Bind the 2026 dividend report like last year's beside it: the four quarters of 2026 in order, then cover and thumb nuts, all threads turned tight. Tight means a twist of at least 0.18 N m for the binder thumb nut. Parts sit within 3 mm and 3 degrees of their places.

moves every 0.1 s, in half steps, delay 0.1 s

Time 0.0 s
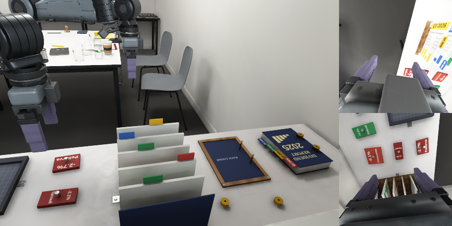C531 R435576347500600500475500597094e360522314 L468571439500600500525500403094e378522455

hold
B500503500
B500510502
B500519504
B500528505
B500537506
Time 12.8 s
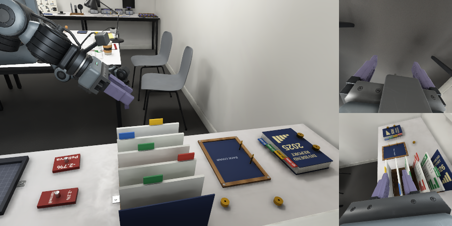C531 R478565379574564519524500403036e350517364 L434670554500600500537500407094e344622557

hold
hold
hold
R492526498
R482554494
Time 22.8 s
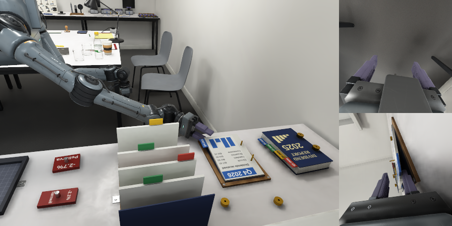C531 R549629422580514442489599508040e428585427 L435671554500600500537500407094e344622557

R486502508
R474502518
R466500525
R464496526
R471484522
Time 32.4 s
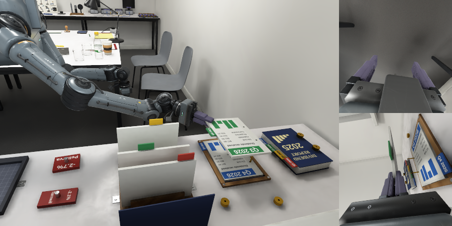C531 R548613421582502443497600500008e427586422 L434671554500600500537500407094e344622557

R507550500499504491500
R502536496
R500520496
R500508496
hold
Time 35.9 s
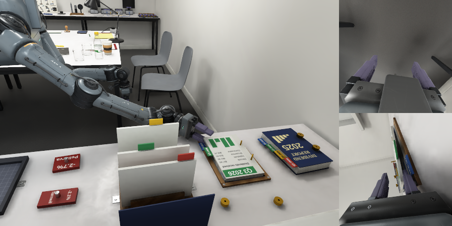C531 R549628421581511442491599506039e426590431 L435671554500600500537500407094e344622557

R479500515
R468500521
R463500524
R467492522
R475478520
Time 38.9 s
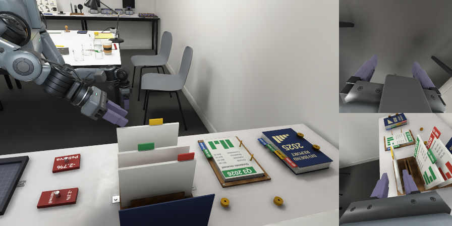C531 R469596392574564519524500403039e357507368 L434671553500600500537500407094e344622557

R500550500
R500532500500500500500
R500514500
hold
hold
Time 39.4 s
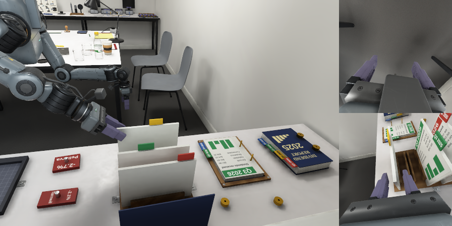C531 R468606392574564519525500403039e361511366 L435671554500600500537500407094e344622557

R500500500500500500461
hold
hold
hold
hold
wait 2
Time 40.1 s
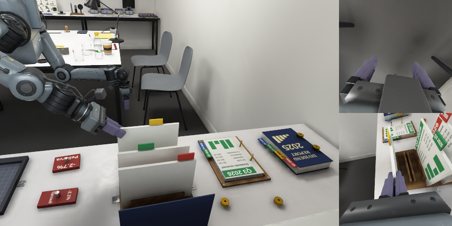C531 R468606392574564519525500403008e361511366 L435671554500600500537500407094e344622557

hold
R500498500
R500494500
R501486502
R501478502
R502472499
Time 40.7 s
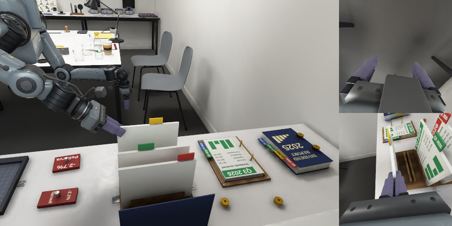C531 R468603392574565519525500403008e360509367 L434671554500600500537500407094e344622557

R502466499e479490503
R500458500e477488505
R500450500
R503452501502502499500
R515472505510510501500
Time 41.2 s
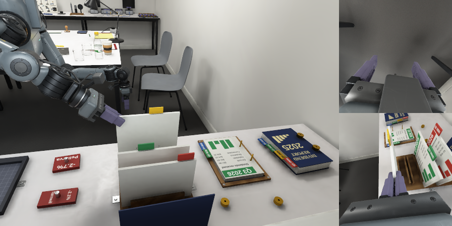C531 R468592392574565519524500403008e354505369 L434671554500600500537500407094e344622557

R528494511520518502500
R542504519527526502500
R551506523533530504500
R559508525534532503500
R561510524535534500500
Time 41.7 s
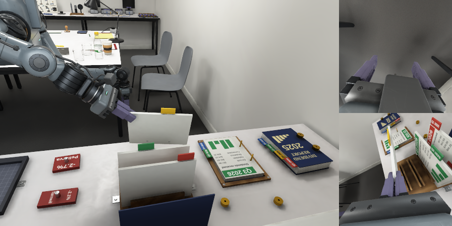C531 R480593397575564517499527404008e364513366 L434671554500600500537500407094e344622557

R561512524534534498500
R560514527533534496500
R562514526532532495500
R562516526533532492500
R562516526531534489500
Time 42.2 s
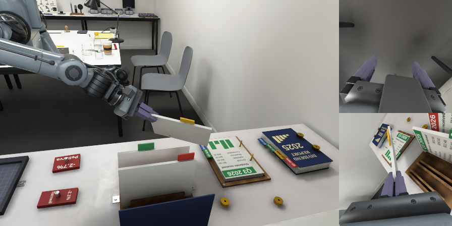C531 R497597404582557510471556422008e378528364 L435671554500600500537500407094e344622557

R561516524528534488500
R561516524527532486500
R560516522527532483500
R559518520524530481500
R559520520521530480500
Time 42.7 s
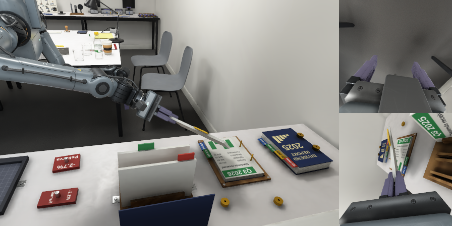C531 R515602410590544495460577451008e394545368 L435671554500600500537500407094e344622557

R557518521523530479500
R556516520522530478500
R555518518518530475500
R553520517516530476500
R551520518513528476500
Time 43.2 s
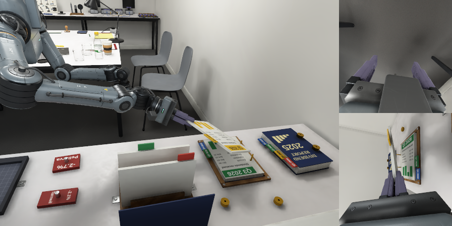C531 R531608415593528474467592480008e408565381 L434671553500600500537500407094e344622557

R550518517512528474500e554560577
R547518516511528472500
R547518516509528472500
R542522515507526473500
R537520515505524474500
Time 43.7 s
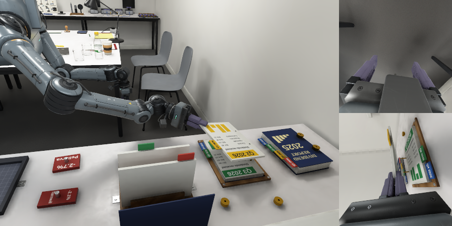C531 R544614419587509451488599497008e423581408 L435671554500600500537500407094e344622557

R530522510503520477500
R520522506501516483500
R508522502499508491500
R502524499498502497500
hold
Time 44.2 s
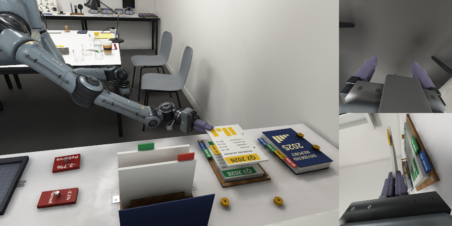C531 R548621421581500441500600500008e427588431 L435671554500600500537500407094e344622557

R501504497
hold
hold
R502506499
R504512500497500499500
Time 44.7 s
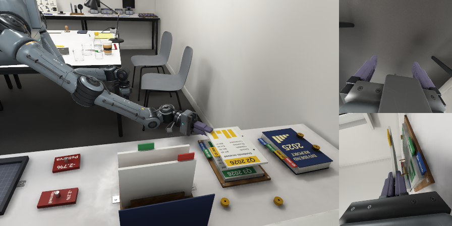C531 R548623421581500441500600500008e427589433 L435671554500600500537500407094e344622557

R503512501
R501508502
R502508499500500500500
R501506497501500502500
R499506498502500503500
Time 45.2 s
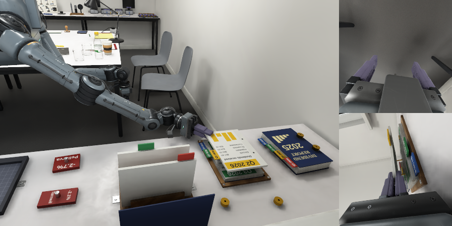C531 R549626421581501441499600500008e427589436 L434671554500600500537500407094e344622557

R497508499503500505500
R497504499503500505500
R499502498503500505500
R501504497503500505500
R500506500503500505500
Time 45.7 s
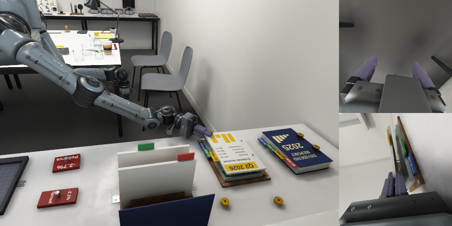C531 R549627421581506442495600503008e427589432 L435671554500600500537500407094e344622557

R500504500
hold
hold
R500504500500500504523
hold
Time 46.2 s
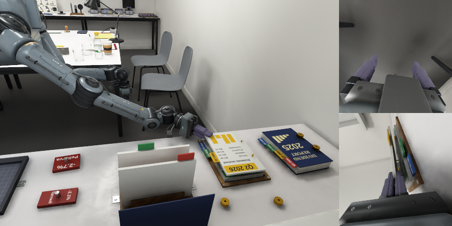C531 R549627421581508442494600505008e427589431 L435671554500600500537500407094e344622557

hold
hold
hold
hold
hold
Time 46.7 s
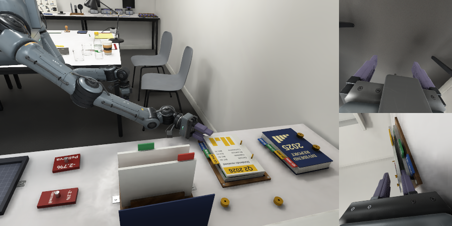C531 R548628421581509442493600505031e427589431 L434671554500600500537500407094e344622557

hold
R498498501
R486498508
R474500518
R465502523
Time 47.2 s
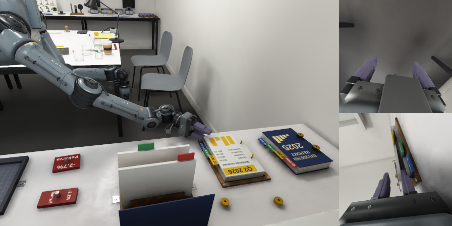C531 R546627423581509442492600505031e426589427 L435671553500600500537500407094e344622557

R464498526
R471484522
R482470516e503482475
R510452508494498506500
R535434500487492510500
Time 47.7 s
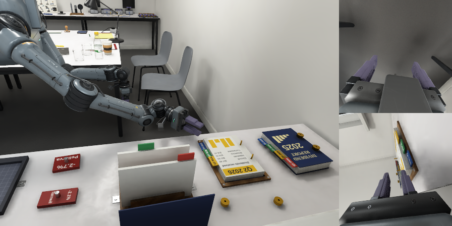C531 R540621428581510443490599503031e426586421 L434671554500600500537500407094e344621557

R539420488480484514500
R529416475473478521500
R505422457470472523500
R481430446467470522500
R465442437466468521500
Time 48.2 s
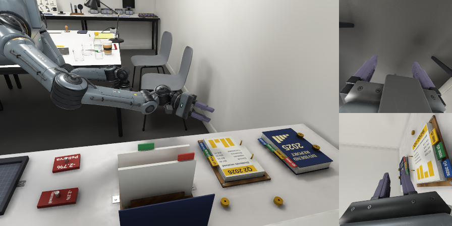C531 R544600420590513458475593474031e421573398 L435671553500600500537500407094e344622557

R454452435467468520500
R447462432467468520500
R442470430467468520500
R439474429469468519500
R439478429469468519500
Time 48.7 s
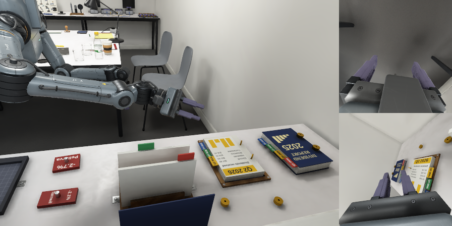C531 R529589401596520482472574439031e399551372 L435671553500600500537500407094e344621557

R438480428469470519500
R435484427469470519500
R435486427471470518500e423432477
R434490425470470516500e428440485
R434494425470470516500e435442493
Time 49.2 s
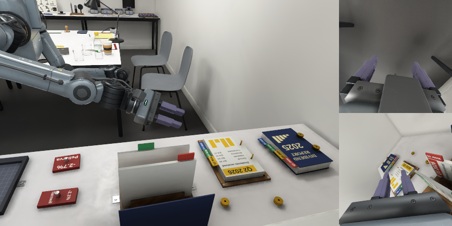C531 R511584381594534501484547413031e377530363 L435671554500600500537500407094e344622557

R434498425471470518500
R434502425469470519500
R432508426468470517500
R432516426470470516500
R431524427468468517500
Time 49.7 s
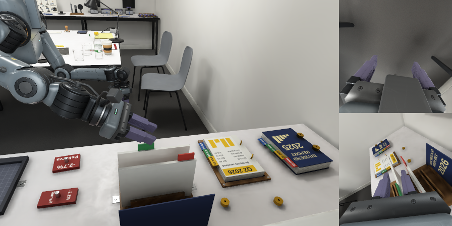C531 R492586360584552514506518402031e365516365 L435671554500600500537500407094e344622557

R435534434468468517500
R443546444471472518500
R466560467483482510500
R489566490495494503500
R498558501
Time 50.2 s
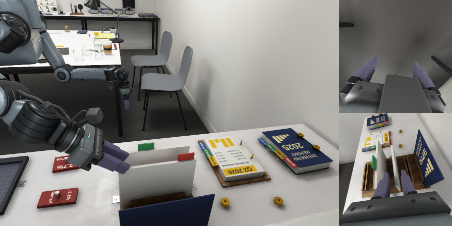C531 R479600348574564519525500403031e368515365 L435671553500600500537500407094e344622557

R500542500
R500522500
hold
hold
hold
R500500500500500500469
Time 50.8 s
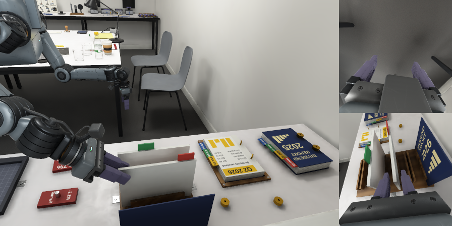C531 R479605348574564519525500403031e370518365 L435671554500600500537500407094e344622557

hold
hold
hold
hold
hold
hold
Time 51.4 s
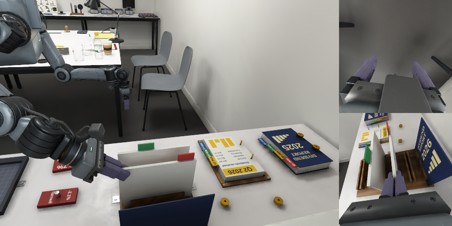C531 R479605348574564519525500403008e370518365 L435671554500600500537500407094e344622557

hold
R500496500
R500490500
R501482502
R503476501
R502468499
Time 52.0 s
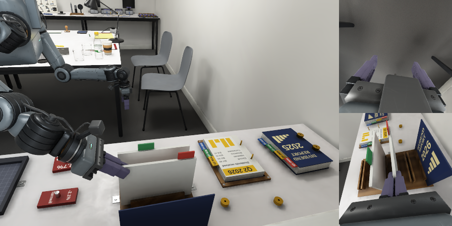C531 R479602348574565519525500403008e369516365 L434671554500600500537500407094e344622557

R500460500
R500454500
R500450500e481482504
R506442499503502498500e481482504
R512436497506508499500e487482506
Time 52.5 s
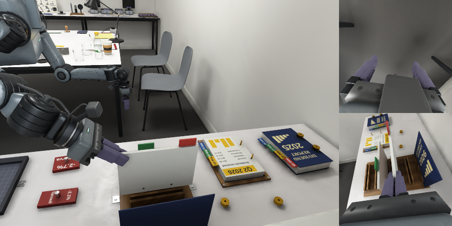C531 R480589348574565519524501403008e365510367 L434671554500600500537500407094e344622557

R523426495513514502500e495482508
R534416498520520502500e501486506
R548410502524526502500e510490505
R557414505529530501500e521496504
R560428515531534500500e527504502
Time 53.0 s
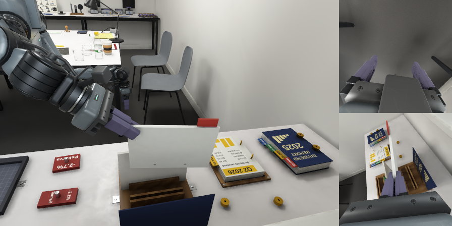C531 R490567348575564515503521402008e367506369 L434671554500600500537500407094e344622557

R561446524531534498500e528512500
R558468535533532496500e530520496
R556486543532532495500e528526492
R554502551531534493500e527534491
R551514558532532490500
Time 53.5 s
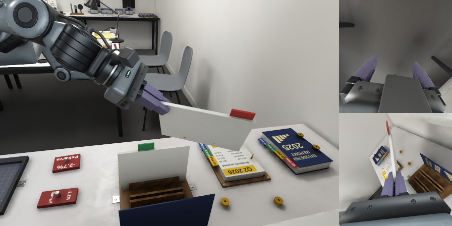C531 R506560358581559508472549417008e375512368 L435671554500600500537500407094e344622557

R550526563531530489500
R551534565529532487500
R549536566528532485500
R547542567526530485500
R547546567524528481500
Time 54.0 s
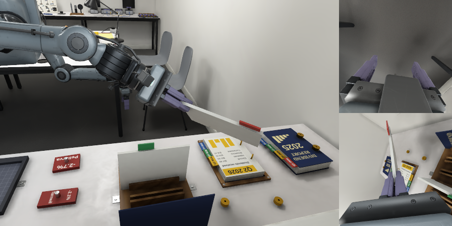C531 R520570376588547496458573446008e385528366 L435671554500600500537500407094e344622557

R546548568523528479500
R545550566523530479500
R542552566520528479500
R542554566518528475500
R540554562517528474500
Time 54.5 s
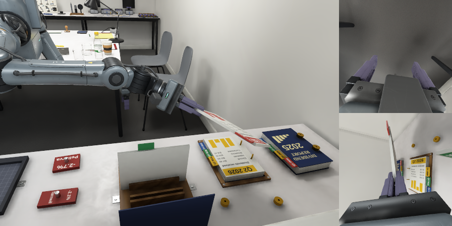C531 R533584395592531478464589474008e400554372 L435671553500600500537500407094e344622557

R539558561515528475500
R538560559513528476500
R536562560512526474500
R533562559509526472500
R530564554507526473500
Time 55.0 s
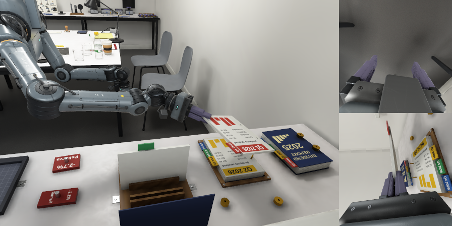C531 R543602412589513456482598494008e416581397 L434671553500600500537500407094e344622557

R526566547505524474500
R523564538503520477500e541530634
R515556526501514483500
R509544511499508487500
R502536503499504494500
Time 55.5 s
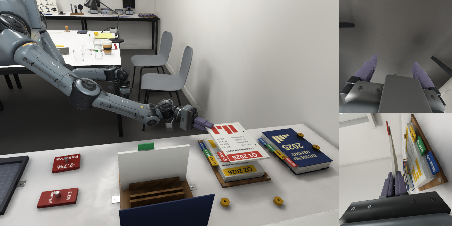C531 R548619421581500442500600500008e426590432 L435671554500600500537500407094e344622557

R501522497
R501510497
hold
hold
hold
R502506499
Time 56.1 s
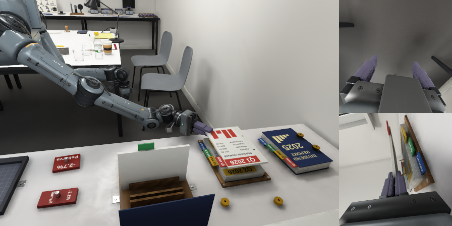C531 R548622421581500441500600500008e426591436 L434671554500600500537500407094e344622557

R503512498
R503512498498500501500
R502510499
R500506500500500500500
R500504500501500502500
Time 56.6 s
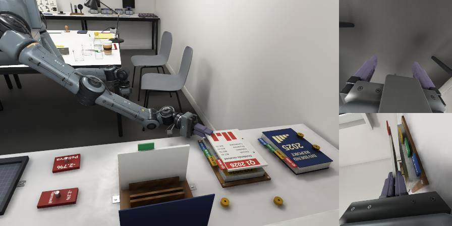C531 R549625421581500441499600500008e426591440 L434671554500600500537500407094e344622557

R499504498503500505500
R497502499503500505500
R499498498503500505500
R500496500504500507500
R500496500
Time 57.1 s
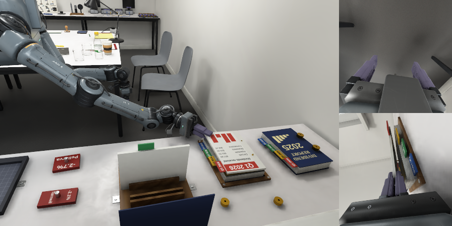C531 R548626421581507441494600504008e426591433 L434671554500600500537500407094e344622557

hold
hold
hold
R500500500501500502523
hold
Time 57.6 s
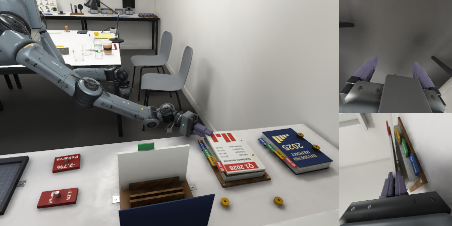C531 R548625421581508441493600504008e426591433 L435671554500600500537500407094e344622557

R500502500501500502500
hold
hold
hold
R498500501
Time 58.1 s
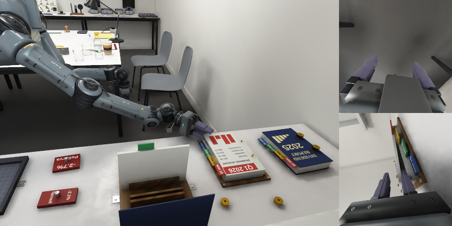C531 R548625421581509442492600505031e426591432 L435671554500600500537500407094e344622557

R486500508
R474500518
R466500525
R464498526
R468486521
